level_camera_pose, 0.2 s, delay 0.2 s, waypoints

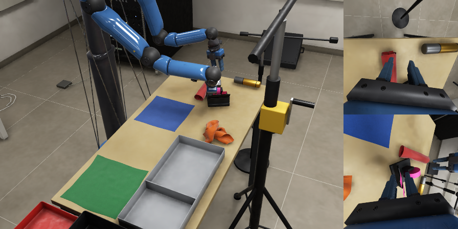R 141 1022 1545, -1 79 62, 2 -62 79, 25. L 218 1079 1861, 18 98 -9, 77 -20 -60, 40. Base. Camera 1165, -4 60 80, 100 6 0
R535756636499579562502438579025 L554770715518598491577480440040 B500500500

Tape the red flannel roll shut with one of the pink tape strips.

R535755636500579562501438579025 L555770715518598491577480440040
